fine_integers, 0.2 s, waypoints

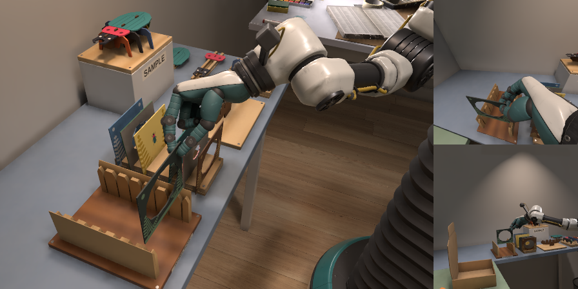R 615 -342 183, 65 23 -73, 41 -91 7, 0, tips 15 40 124, 23 53 125, 7 52 124, -10 43 56, -22 42 51. Base. Camera 847 -7 540, -51 -56 -65, -76 65 4
61516,-34171,18314,-27667,-6387,-11245,0,1518,4039,12364,2339,5265,12501,668,5233,12449,-1000,4325,5578,-2186,4171,5100,0,0,0

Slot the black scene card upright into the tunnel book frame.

61546,-34200,16544,-27665,-6373,-11275,57,1720,5516,11764,2162,4499,12197,544,4650,12163,-1013,4353,5564,-2147,4171,5095,1,5,3
